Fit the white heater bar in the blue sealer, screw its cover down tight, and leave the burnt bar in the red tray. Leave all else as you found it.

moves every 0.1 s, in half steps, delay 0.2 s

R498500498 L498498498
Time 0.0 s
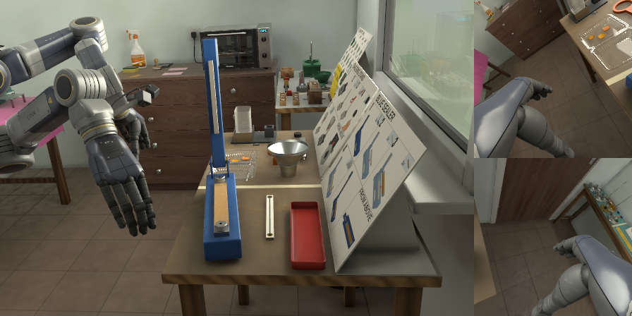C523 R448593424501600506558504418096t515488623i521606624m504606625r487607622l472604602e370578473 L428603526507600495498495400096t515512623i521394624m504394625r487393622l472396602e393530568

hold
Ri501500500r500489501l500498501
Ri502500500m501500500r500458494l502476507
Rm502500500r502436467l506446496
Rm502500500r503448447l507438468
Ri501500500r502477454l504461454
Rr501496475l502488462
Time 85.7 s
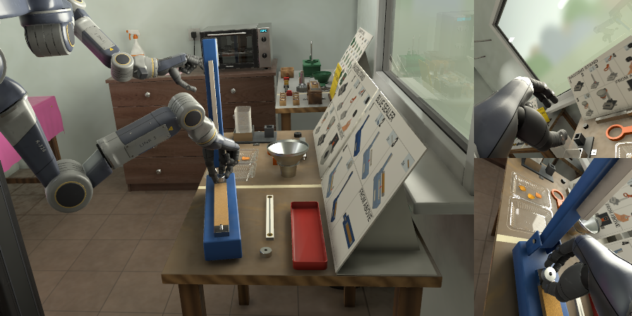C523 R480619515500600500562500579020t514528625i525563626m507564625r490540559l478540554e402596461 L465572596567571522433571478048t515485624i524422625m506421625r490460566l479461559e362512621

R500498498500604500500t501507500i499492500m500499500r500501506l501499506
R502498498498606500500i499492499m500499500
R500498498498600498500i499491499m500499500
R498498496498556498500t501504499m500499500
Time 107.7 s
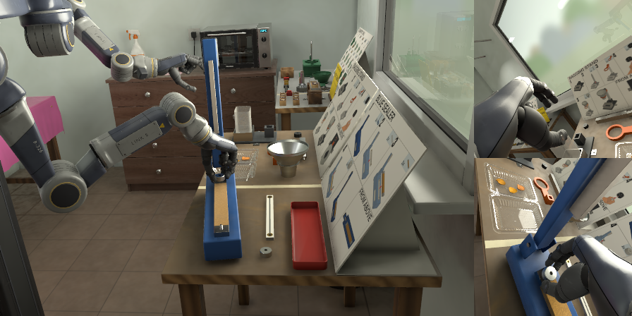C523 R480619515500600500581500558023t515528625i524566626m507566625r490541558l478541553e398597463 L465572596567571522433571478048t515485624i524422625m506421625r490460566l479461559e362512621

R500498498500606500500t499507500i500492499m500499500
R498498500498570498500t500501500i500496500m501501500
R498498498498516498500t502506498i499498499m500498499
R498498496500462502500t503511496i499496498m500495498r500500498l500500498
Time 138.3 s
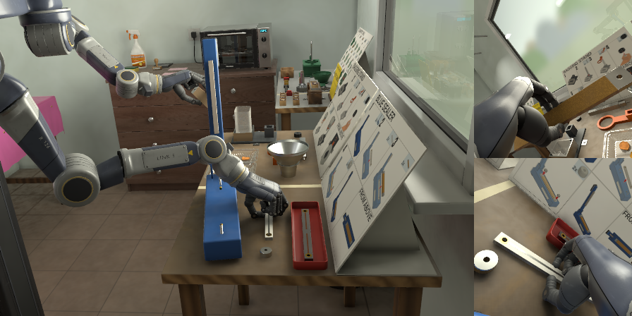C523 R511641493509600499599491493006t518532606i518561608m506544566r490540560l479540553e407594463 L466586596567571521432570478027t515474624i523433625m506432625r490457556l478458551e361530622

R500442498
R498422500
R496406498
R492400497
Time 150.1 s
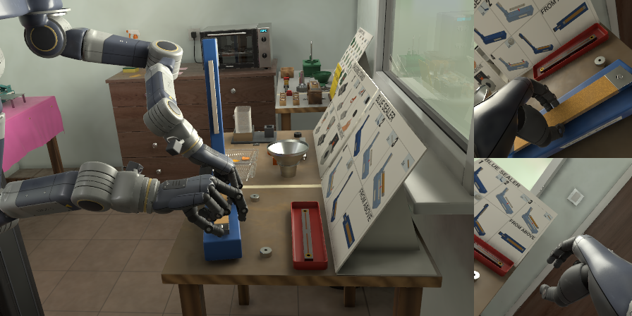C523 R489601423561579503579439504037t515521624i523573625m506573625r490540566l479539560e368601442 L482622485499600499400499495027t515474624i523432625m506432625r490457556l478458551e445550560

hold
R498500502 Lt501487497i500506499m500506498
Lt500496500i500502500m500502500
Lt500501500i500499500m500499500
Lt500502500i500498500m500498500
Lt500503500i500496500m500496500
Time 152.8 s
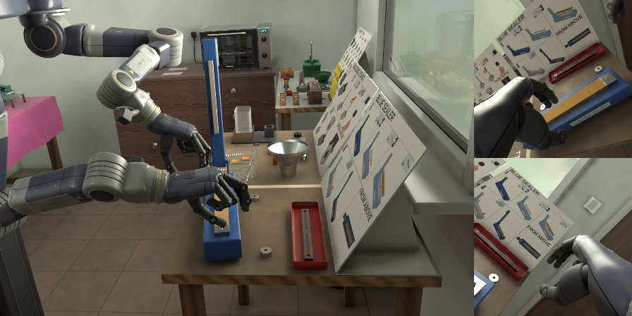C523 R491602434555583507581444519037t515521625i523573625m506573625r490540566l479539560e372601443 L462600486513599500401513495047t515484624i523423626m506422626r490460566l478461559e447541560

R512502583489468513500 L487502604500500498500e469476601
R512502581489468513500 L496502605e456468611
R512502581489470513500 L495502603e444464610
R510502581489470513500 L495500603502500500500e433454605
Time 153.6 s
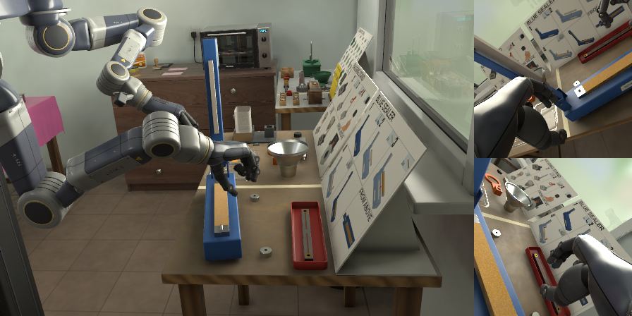C523 R496604471531594513569468565037t515521625i523573625m506573625r490540566l479539560e396599454 L455599529519598500402519495047t515484624i523423626m506422626r490460566l478461559e428528600

R511502579489470513500 L497498603500498496500e382442553
R511502579489470513500 L499494600501496492500e385454539
R511502579489468513500 L503490598503494486500e390470528
R511504579489468513500 L509484594504492480500
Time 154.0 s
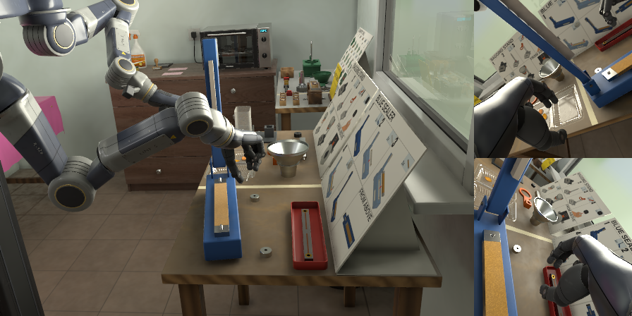C523 R498606490518598510554481582037t515521625i523573625m506573625r490540566l479539560e409594461 L454600552521598501402521495047t515484624i523423626m506422626r490460566l478461559e403515616

R511508579489470513500 L514478587506488473500
R511526575491472513500 L517474573505486469500
R510548565493476509500 L518472561505486467500e430542506
R506568540496484504500 L519470554505484467500
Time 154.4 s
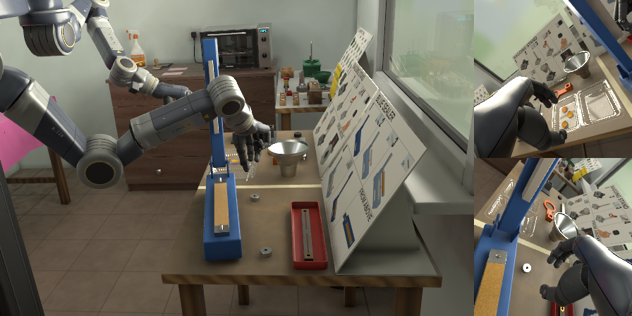C523 R501607508506600504534495594037t515521625i523573625m506573625r490540566l479539560e422584468 L457596574535593505407535490047t515484624i523423626m506422626r490460566l478461559e378513622

R501578516498492502500 L521472552507484467500
R498564502 L519474548507486469500
R498540498 L516476543506488473500
R498518496 L511482533504490480500e484530497
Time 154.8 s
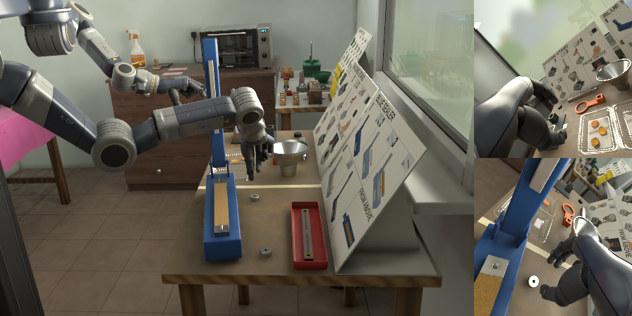C523 R502621518499600499521501598037t515521625i523573625m506573625r490540566l479539560e428578470 L463590588556582514420558482047t515484624i523423626m506422626r490460566l478461559e364524622

L506490520503494486500
L503494508
R498498498
hold
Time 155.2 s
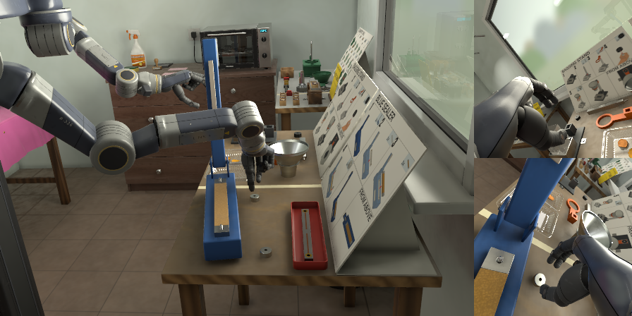C523 R502627518500600500521500598037t515521625i523573625m506573625r490540566l479539560e427579469 L466586596567571521432570479047t515484624i523423626m506422626r490460566l478461559e359531621

hold
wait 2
R498498496 L497498494
R497498494
hold
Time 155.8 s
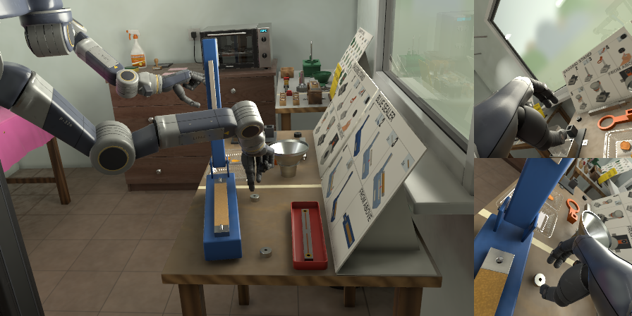C523 R502627518500600500521500598037t515521625i523573625m506573625r490540566l479539560e427579469 L466586596567571521432570478047t515484624i523423626m506422626r490460566l478461559e359531621

hold
R498502498
R500512496
R500524496
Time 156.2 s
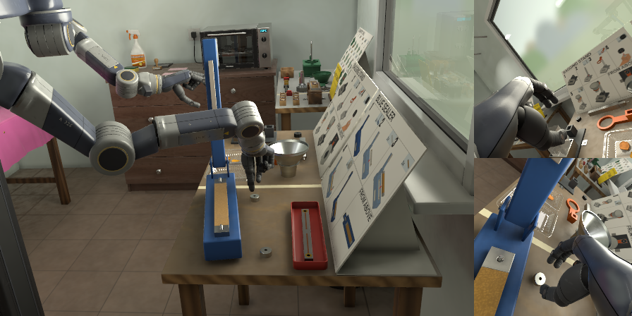C523 R502627518500600500521500598037t515521625i523573625m506573625r490540566l479539560e427580469 L466585595567571521432570479047t515484624i523423626m506422626r490460566l478461559e359531621

R500528496
R498528496t500505500i500496500m500496500
R498526498i500495500m500495500
R498522498t500505500i500495500m500495500
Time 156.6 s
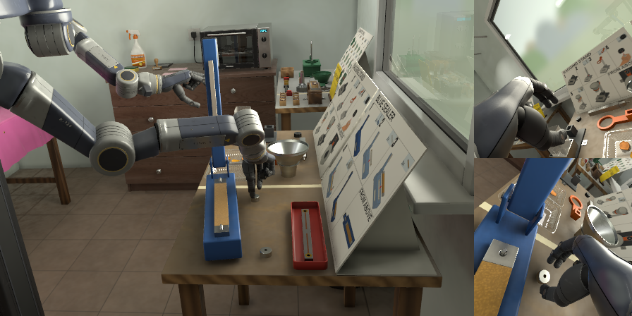C523 R503632517500600500521500598037t515521625i523573625m506573625r490540566l479539560e427580469 L466585596567571521432570478047t515484624i523423626m506422626r490460566l478461559e359531621

R498512498t500505500i500495500m500495500
Rt500505500i500495500m500495500
Rt500505500i500495500m500495500
Rt500502500i500494500m500495500
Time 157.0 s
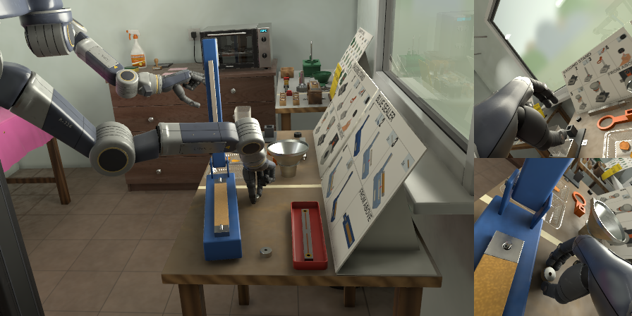C523 R503636517500600500521500598024t515527625i523566626m506566625r490540566l479539560e427580468 L466585596567571521432570478047t515484624i523423626m506422626r490460566l478461559e359531621

Ri500498500m500499500
Rt500506498i500497499m500498499l500500499
Rt501512497i499496498m500497498r500500497l500500497
Rt501515496i499494498m500495498
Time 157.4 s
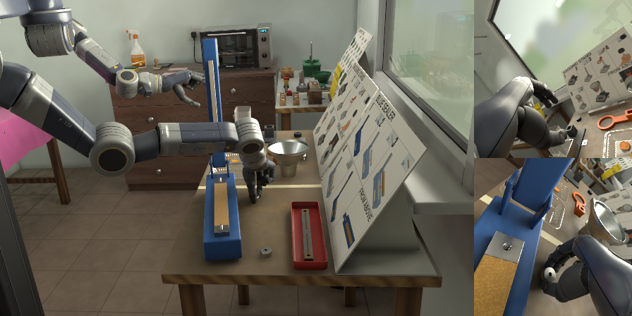C523 R503636517500600500521500598021t515528625i524563626m506563626r490540566l479539560e427580468 L466585596567571521432570478047t515484624i523423626m506422626r490460566l478461559e359531621

R498496498m500494498r500500497
R498484498i499492498r500500497l501500498
R498468498l501501498
R498446498r500500497l501501498
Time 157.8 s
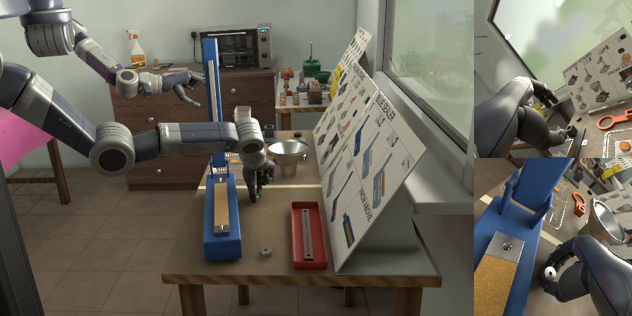C523 R503636517500600500521500598018t515530624i524564626m506563625r490540563l479539557e427580468 L466585596567571521432570478047t515484624i523423626m506422626r490460566l478461559e359531621

R498424498r500500497l500500498
R494408499500502500500
R484402497500508500500t502513496r500501497l500500498
R459422496500518500500
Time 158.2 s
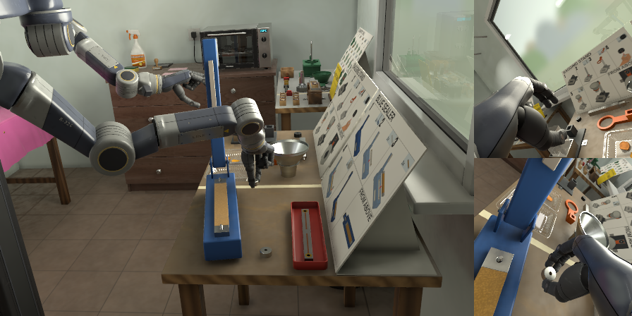C523 R502622517500600500521500598018t515530624i524563626m507563625r491540559l479540554e427580469 L466585596567571521432570478047t515484624i523423626m506422626r490460566l478461559e359531621

R433450494500528502500
R421476493500534502500m499494497r499501499l500501498 L498498496
R421494493500534500500e423546493
R437518494500528500500
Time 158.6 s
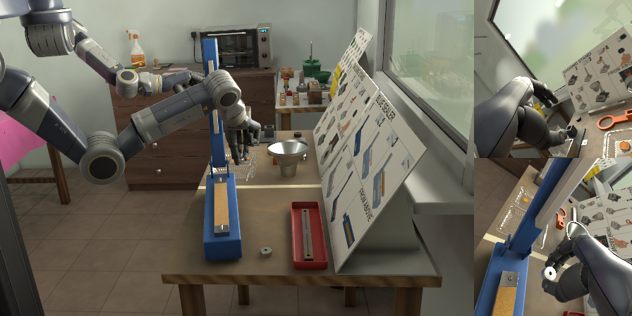C523 R492607517500600500537500593018t515530624i524563626m506563625r491541557l479540553e420585470 L466586596567571521432570478047t515484624i523423626m506422626r490460566l478461559e359531621

R459534494500518502500r500502499l500501499
R482538496500508502500
R496530498
R498516498
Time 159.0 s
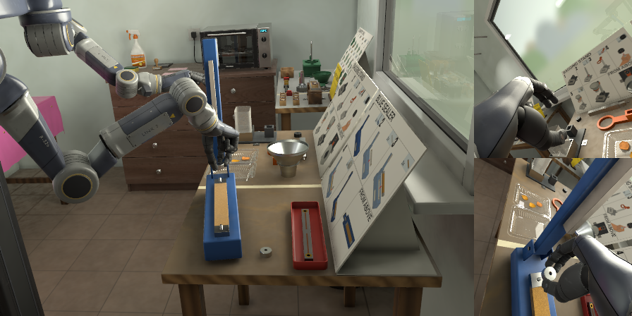C523 R480611516500600500553500585018t516530624i524563626m506562625r490542556l478541551e405594466 L466585595567571521432570478047t515484624i523423626m506422626r490460566l478461559e359531621

hold
hold
L498498498
R498500498
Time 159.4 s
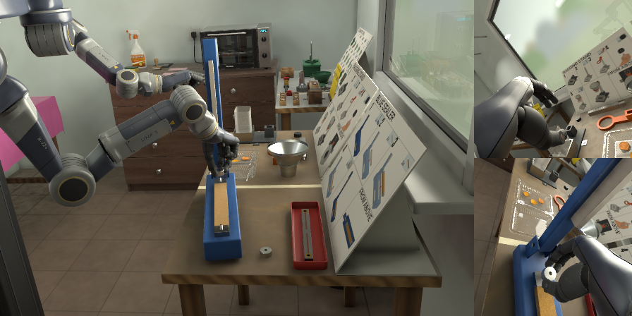C523 R480615516500600500554500584018t516530624i524563626m506562625r490543556l478542550e403595465 L466586595567571521432570478047t515484624i523423626m506422626r490460566l478461559e359531621

R500508496
R502514496
R500514496
R498512496
R498506498
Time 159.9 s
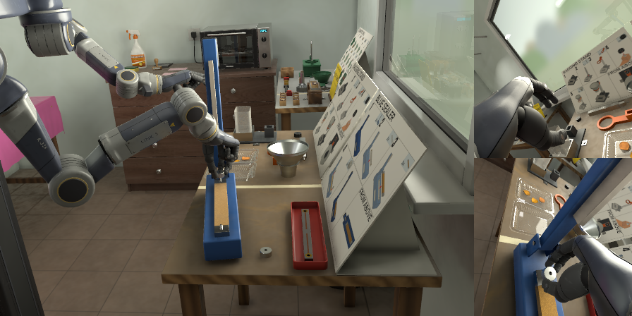C523 R480617515500600500554500584018t516530624i524563626m506562625r490543556l478542550e403595465 L466586595567571521432570478047t515484624i523423626m506422626r490460566l478461559e359531621

hold
hold
R498500498500508500500
R498500498500522500500
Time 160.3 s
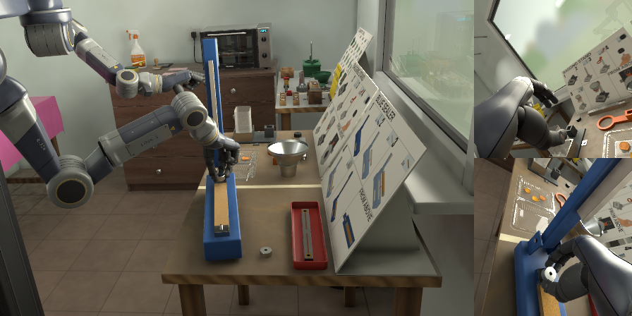C523 R480619515500600500554500584018t516530624i524563626m506562625r490543556l478542550e403595464 L466586595567571521432570479047t515484624i523423626m506422626r490460566l478461559e359531621

R498500498500554500500
R498500498500586500500
R498500498500600500500
R500500498498604500500
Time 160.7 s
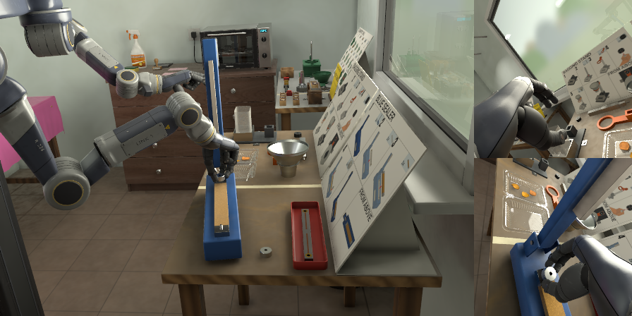C523 R480619515500600500571500571018t515530624i524563626m506562625r490543556l478542550e399596464 L466586595567571521432570479047t515484624i523423626m506422626r490460566l478461559e359531621

R500500498498606500500
R500500498498604498500t502511497i499494498m501496499
R498498498498564498500t501505499i499497499m500498500
R498498498500512498500t501500500i500501500m500501500
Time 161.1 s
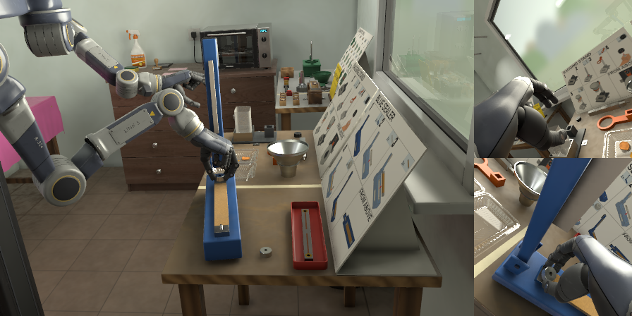C523 R480619515499600501600501500018t515530624i524563626m506562625r490543556l478542550e396595469 L466586595567571521432570478047t515484624i523423626m506422626r490460566l478461559e359531621

R498500498500458500500t501498500i500502500m499502500e490512481
R498500498500414502500t501497500i500504500m500503500
R498500496500398502500t500497500i500504500m500503500
R498498498500396500500t500503500i500497500m501499500r500498505l500498504
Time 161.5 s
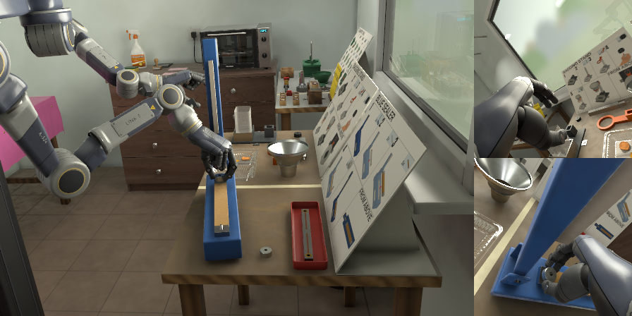C523 R480619515500600500599500487021t515528624i524564626m506564625r490543556l478542550e396595472 L467586595567571521432570478047t515484624i523423626m506422626r490460566l478461559e359531621

R500498498502396500500t500506500i500494500m501495500r500497510l501497509
R500500498502396500500m500495500
R498498498502428498500t500502500i499498500m500500499
R498496498502480500500t500507498i499497499m500499499r500500501l500500501
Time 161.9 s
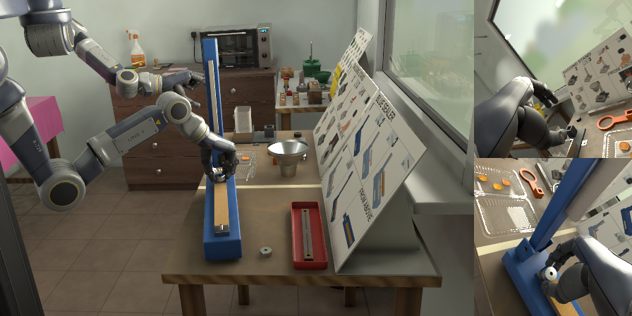C523 R480619515499600499579501561022t515528625i524564626m506565625r490541560l478540554e398597464 L466585595567571521432570479047t515484624i523423626m506422626r490460566l478461559e359531621

R498498498500532502500t500512496i499495498m500497498r500500497l500500498
R498500498500576500500t500514495i499493497m500495498l501500497
R498498498500598498500t501513496r500500497e463504513
R500498498500602500500t502513497i499493498m500494499r500500497l501501497
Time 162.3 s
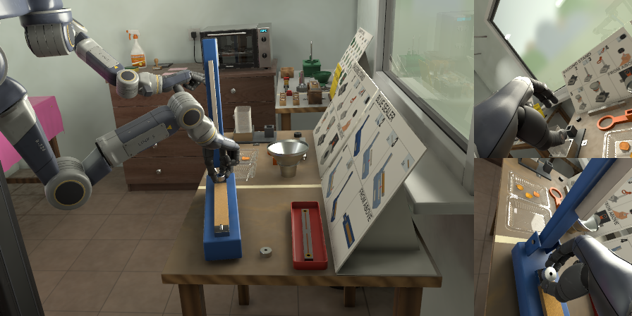C523 R480619515499600500566501575019t515529624i524563626m506564625r490540565l479539559e400596464 L467586595567571521432570478047t515484624i523423626m506422626r490460566l478461559e359531621

R500498498500604500500i499492498m500494498
R500498498500606498500r500500497l500500498
R500498498500584498500t501507498i499496499m500497499r500500499
R498496498500534500500t500501500i499500500m499500500r500500501l500500501
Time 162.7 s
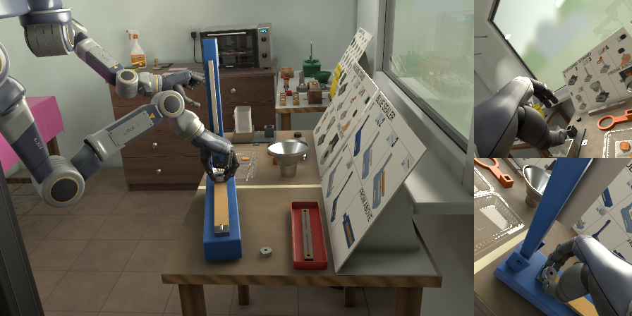C523 R480619515499600500598501518018t514530624i524563625m507563625r490540561l479539555e395596469 L466586596567571521432570478047t515484624i523423626m506422626r490460566l478461559e359531621

R498498498498478500500t500499500i500502500m500502500
R500498496498430502500t500498500i500503500m500503500
R498498496500402502500t500497500i500504500m500504500
R498500498502394500500t500498499m500502500
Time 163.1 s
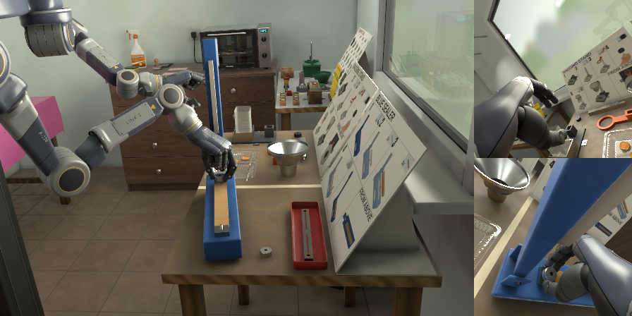C523 R480619516500600500597500476020t514529625i524563626m506564625r490540560l479539555e396594473 L467586596567571521432570478047t515484624i523423626m506422626r490460566l478461559e359531621

R498500498502396500500t501502500i499494500m500495500r500500505l500499504
R498498498502396500500t501502500i500494500m500495500
R500498500502412500500t501500500i500494500m500495500
R498498498t501503500i500498499m500500499
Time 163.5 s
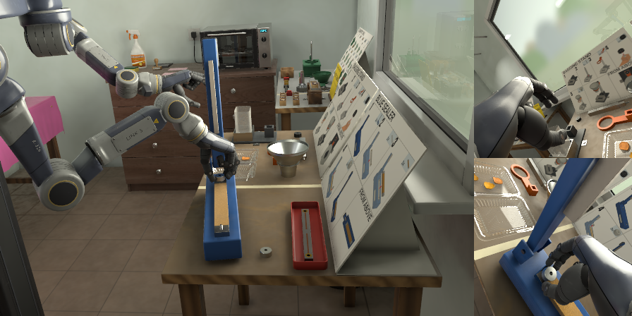C523 R480619515500600499584501554025t514526624i524566626m506566625r490540562l479539556e397597464 L466585595567571521432570479047t515484624i523423626m506422626r490460566l478461559e359531621

R496498496502510500500t501508498i499496498m500499499r500501498l500501499
R496500496500558500500t501514497i499495498m500496498r500500497l501500497e468508505
R498498498500590500500i499494498
R498498498500602500500i498492498m500493498r500500497l501501497
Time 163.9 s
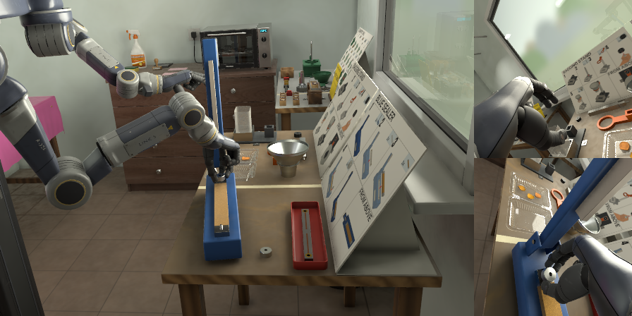C523 R480619515500600500562500578020t515528624i524563626m506564625r490540566l479539559e401596464 L467586596567571521432570478047t515484624i523423626m506422626r490460566l478461559e359531621

R500498498500604500500r500500497l501500497
R500498498500606500500
R498498498500600498500t501508498i499494498m499495498l500500499
R498498498498554498500t500503499i500498499m500499499r500500501l500500501
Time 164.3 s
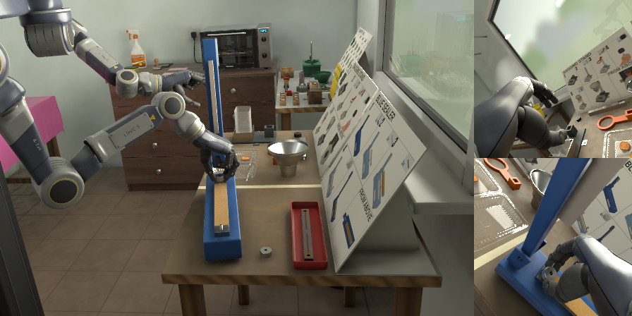C523 R480619515499600500599501517018t514530624i524563626m507563625r491540562l479539555e395596468 L466586596567571521432570478047t515484624i523423626m506422626r490460566l478461559e359531621

R498498498498500500500t500500499i500501500m500501500
R498498498500448500500t500498500i500503500m501503500
R498498498500410500500t500497500i500504500m500504500
R498498498500396500500
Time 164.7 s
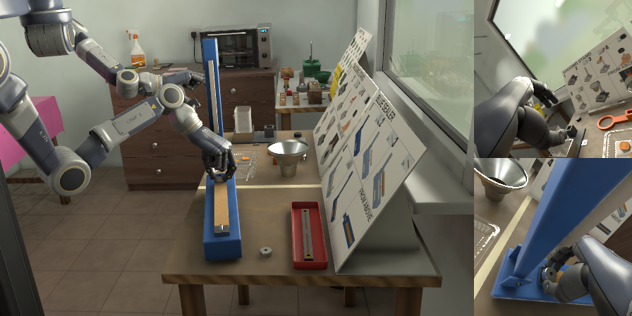C523 R480619516500600500596500474019t514529624i524563625m506563625r491540561l479539555e396594474 L467586596567571521432570478047t515484624i523423626m506422626r490460566l478461559e359531621

R498498498502396500500t501504500i500496500m500497500r499500504l500500504
R500498498502396500500
R500498498502398500500t501505500i500494500m500496500e538488502
R500498498502432500500t500501500i499498499m499500500
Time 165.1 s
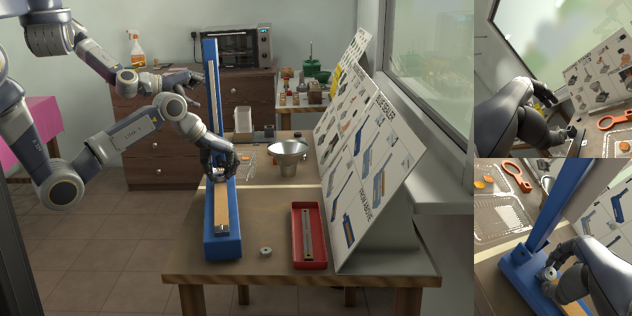C523 R480619515500600499588500547025t514526624i524566626m507567625r491540563l479539556e396597465 L466585595567571521432570479047t515484624i523423626m506422626r490460566l478461559e359531621

R498498498502474500500t500506498i499496498m499499499r500500499l500500499
Rt500512496i499495498m500497498r500500497l500500497
Rt500510498i499496499l501500497
Rm500497499r500500497
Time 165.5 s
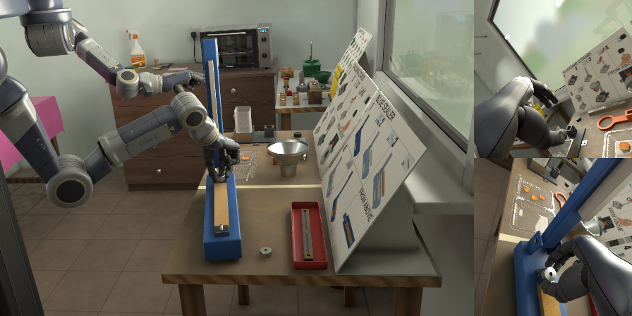C523 R480619515500600500554500584021t516528625i524563625m506564625r490540566l479539559e402595465 L467586596567571521432570479047t515484624i523423626m506422626r490460566l478461559e359531621

R500498500500506500500t499508498i499495499r500500497l501501497
R500498500500516500500
R498498498500546500500t499509497m500497499r500500497
R498500498500582500500t500512497m500496499r500501497l500500498
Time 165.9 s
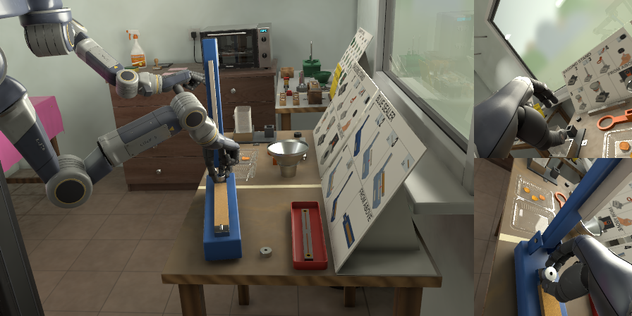C523 R480619515500600500556500583019t515529624i524563625m506564625r490540562l479539556e402595465 L466586595567571521432570478047t515484624i523423626m506422626r490460566l478461559e359531621

R500500498500600500500t502512497i499494499l500500498
R500498498500602500500i499494498r500501498
R500498498500604500500m500495498r500501498l500501498
R500500498498606498500
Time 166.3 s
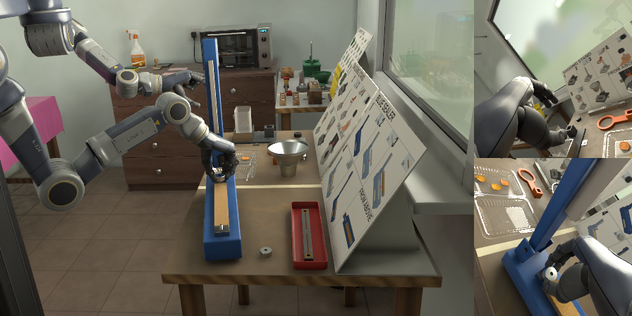C523 R480619515499600500590501543018t513530624i524563626m506564625r490540558l479540553e396597465 L466586595567571521432570478047t515484624i523423626m506422626r490460566l478461559e359531621

R500498496498576498500t501505498i499498499m500498499r500500499l500501500
R498496496500524498500t500501500i500501501m500501501r500499501l500499501
R500498496500468500500t500499500i500502500m500502500l500499501
R500500496500420502500t500498500i500503500m500503500r500500501
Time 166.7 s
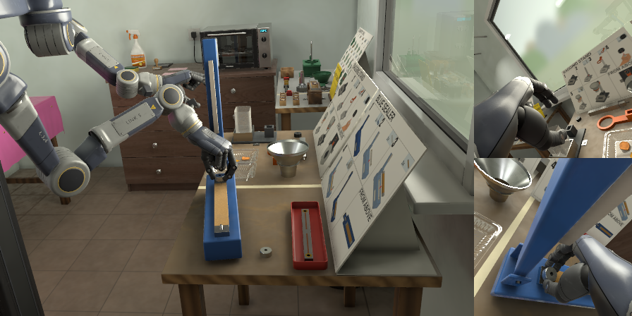C523 R480619516500600500597500477018t513530624i524562625m506564625r490541557l478541551e396593474 L466586596567571521432570478047t515484624i523423626m506422626r490460566l478461559e359531621

R498500496500398502500t500497500i500504500m500504500
R498498498500396500500m500502500
R498498500502396500500t501501500i500494500m500496500r500500508l501499507e517502484
R498498498502396500500t501501500
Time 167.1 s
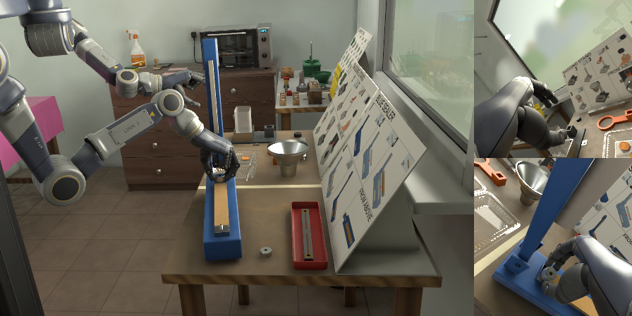C523 R480619515499600499598501521025t514527624i524566626m506567625r490541558l478540552e396596467 L466585595567571521432570479047t515484624i523423626m506422626r490460566l478461559e359531621

R498498498502418500500i500493499
R500498498504468500500t501501500i499497499m500501500
R498498498502520500500t501506499i499496498m500499499
R496498496500566500500t501511497i499494498m500497498r500500497l500500498
